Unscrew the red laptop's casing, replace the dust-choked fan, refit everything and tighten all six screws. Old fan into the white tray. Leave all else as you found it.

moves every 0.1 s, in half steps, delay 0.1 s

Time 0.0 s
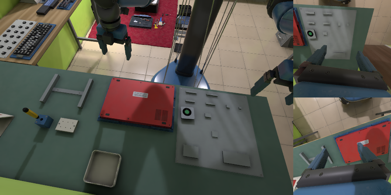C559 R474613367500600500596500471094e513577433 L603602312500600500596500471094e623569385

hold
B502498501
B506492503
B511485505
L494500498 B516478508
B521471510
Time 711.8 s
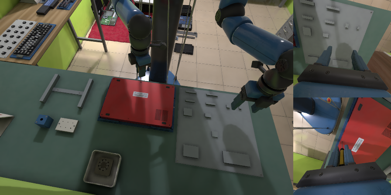C559 R499634360500600500522500402018e472586435 L595626313500600500599500485063e583583391

R500504500500610500500
R500504500500610500500
R500504500500610500500
R500504500500604500500
R500504500500564500500
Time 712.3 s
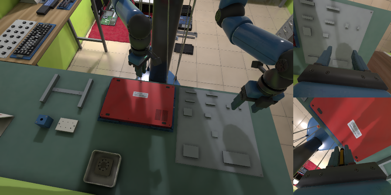C559 R499634360500600500427500431018e472586435 L595626313500600500599499485063e583583391

R500504500500522500500
hold
hold
R500498500
R500492500500494500500
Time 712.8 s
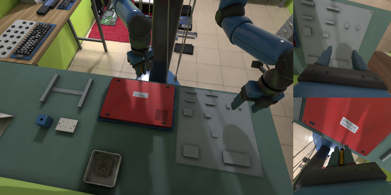C559 R499634360500600500416500446018e472586435 L595626313500600500599499485063e583583391

R500492500500454500500
R499496502500412500500
R499498502500394500500
R499496502500392500500
R500496500500392500500
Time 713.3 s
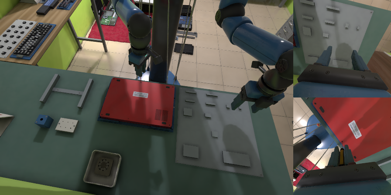C559 R498633360500600500466500406018e472586435 L595626313500600500599499485063e583583391

R500498500500392500500
R500498500500392500500
R499498502500390500500
R499498502500390500500
R500498500500392500500
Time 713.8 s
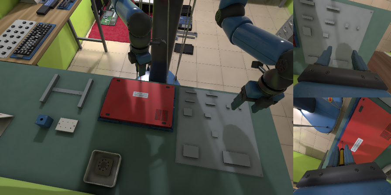C559 R498633361500600500564500423018e472586435 L595626313500600500599499485063e583583391

R500498500502392501500
R499496502502390501500
R499496502500390500500
R500498500500392500500
R502498501500390500500
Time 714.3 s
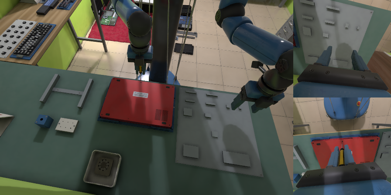C559 R498632361500600500599500516018e472586435 L595626313500600500599500485063e583583391

R501498503500390500500
R499498502500392500500
R500498500500392500500
R500498500500390500500
R500496500500390500500
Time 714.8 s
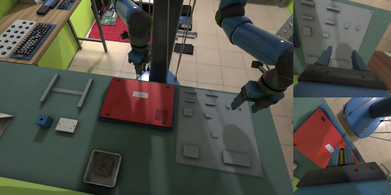C559 R498632361500600500545500589018e472586435 L595626313500600500599499485063e583583391

R499496502500392500500
R500498500500392500500
R500498500500390500500
R500498500500390500500
R499498502500390500500
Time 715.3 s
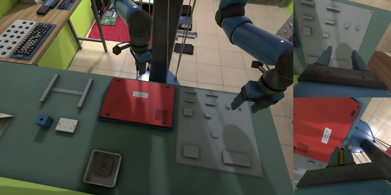C559 R498631361500600500446500584018e472586435 L595626313500600500599499485063e583583391

R499498502500392500500
R500498500500392500500
R500496500500398500500
R500498500500436500500
R500500500500478500500
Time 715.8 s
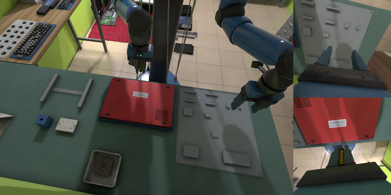C559 R498630361500600500400500497018e472586435 L595626313500600500599499485063e583583391

hold
hold
R501506498
R501514496
R501516496
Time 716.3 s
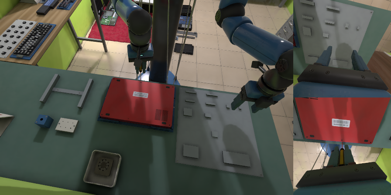C559 R498632361500600500401500488018e472586435 L595626313500600500599499485063e583583391

R501512498
R500508500
R500508500500508500500
R500506500500546500500
R499504502500586500500
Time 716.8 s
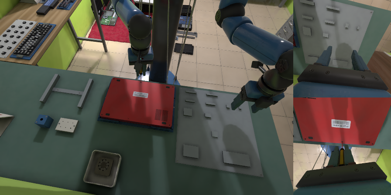C559 R499634360500600500400500495018e472586435 L595626313500600500599499485063e583582391

R497504501500606500500
R498504499500610500500
R500504500500610500500
R499504502500610500500
R499504502500610500500
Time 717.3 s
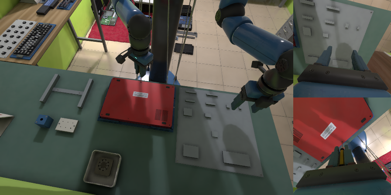C559 R498634360500600500441500581018e472586435 L595626313500600500599500485063e583583391

R500504500500610500500
R500504500502610501500
R500504500500612500500
R499504502500612500500
R499504502500610500500
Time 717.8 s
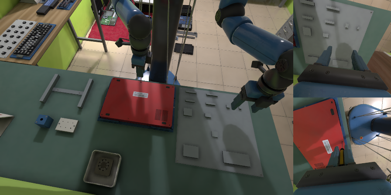C559 R498634360500600500541500591018e472586435 L595626313500600500599500485063e583583391

R500504500500610500500
R500504500500610500500
R500504500500610500500
R500504500500612500500
R500504500500610500500
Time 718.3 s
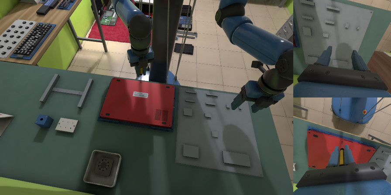C559 R498634360500600500598500521018e472586435 L595626314500600500599499485063e583583391

R500504500500610500500
R500504500498610499500
R500504500498610499500
R500504500500610500500
R500504500500610500500
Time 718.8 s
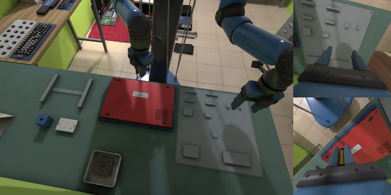C559 R498634360500600500559500420018e472586435 L595626314500600500599499485063e583583391

R500504500500612500500
R500504500500612500500
R500504500498610499500
R499504502498610499500
R500504500500610500500
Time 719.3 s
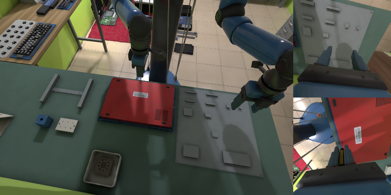C559 R498634360500600500460500408018e472586435 L595626313500600500599499485063e583583391

R500504500500604500500
R500504500500564500500
R500504500500522500500
hold
hold
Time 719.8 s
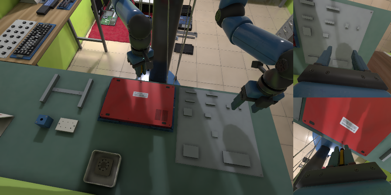C559 R499634360500600500416500446018e472586435 L595626313500600500599499485063e583583391

R500498500
R500494500500494500500
R500494500500454500500
R500498500500412500500
R499500502500396500500
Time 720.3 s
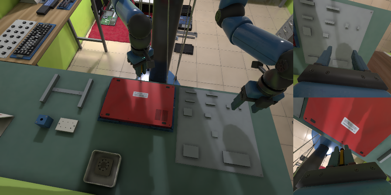C559 R498634360500600500431500428018e472586435 L595626313500600500599499485063e583583391

R499500502500392500500
R500500500501390498500
R500500500501392498500
R500498500500392500500
R500498500500390500500
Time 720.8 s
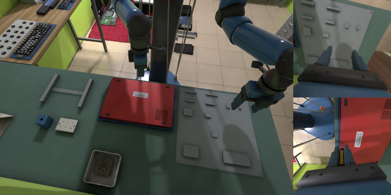C559 R498634360500600500527500404018e472586435 L595626313500600500599499485063e583583391

R500500500500390500500
R500500500500392500500
R500500500500392500500
R500500500500392500500
R500500500500390500500
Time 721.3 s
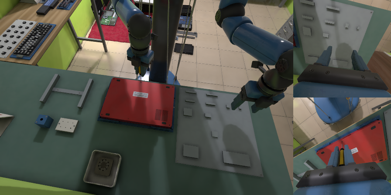C559 R498634360500600500594500465018e472586435 L595626313500600500599499485063e583583391

R500498500500390500500
R499498502500392500500
R500500500500392500500
R500500500500390500500
R500500500500390500500
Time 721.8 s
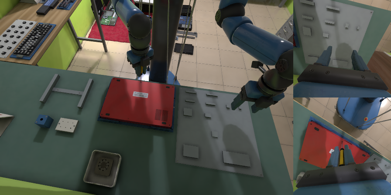C559 R498634360500600500571500571018e472586435 L595626313500600500599499485063e583583391

R500500500500390500500
R500500500500390500500
R500498500500392500500
R500498500500392500500
R500498500500390500500
